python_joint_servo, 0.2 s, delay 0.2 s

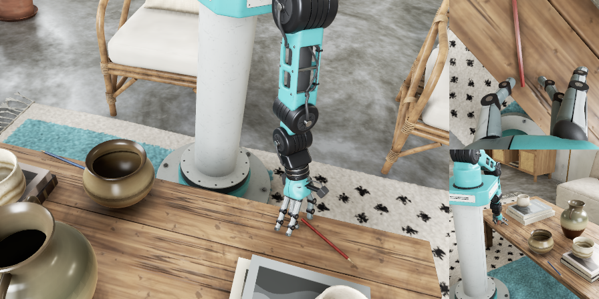R joints -83 110 66 -6 -22 76, 51 508 404, -4 45 -89, 99 11 1, 36, tips 0 -22 127, 19 78 115, 0 29 128, -19 79 115. Camera 584 857 1158, -43 -60 -67, -85 53 8
arm.servo_j([-1.452, 1.926, 1.146, -0.103, -0.383, 1.323])
arm.gripper.move(0.036)
arm.move_thumb(0.000, -0.022, 0.127)
arm.move_index(0.019, 0.078, 0.115)
arm.move_middle(0.000, 0.029, 0.128)
arm.move_ring(-0.019, 0.079, 0.115)

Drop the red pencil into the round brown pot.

arm.servo_j([-1.458, 1.945, 1.122, -0.099, -0.368, 1.328])
arm.gripper.move(0.106)
arm.move_thumb(0.000, -0.069, 0.119)
arm.move_index(0.019, 0.087, 0.108)
arm.move_middle(0.000, 0.063, 0.123)
arm.move_ring(-0.019, 0.084, 0.110)
